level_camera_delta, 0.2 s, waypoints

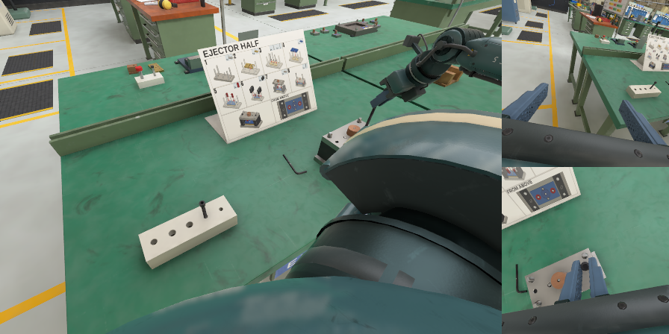R 360 323 582, -20 84 50, 93 0 38, 12. L -450 234 -187, -19 32 93, 98 0 20, 110. Base. Head -46 45. Camera 499, 0 71 71, 100 0 0

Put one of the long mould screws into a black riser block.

R500520500500500500488 L500500500 B500500500
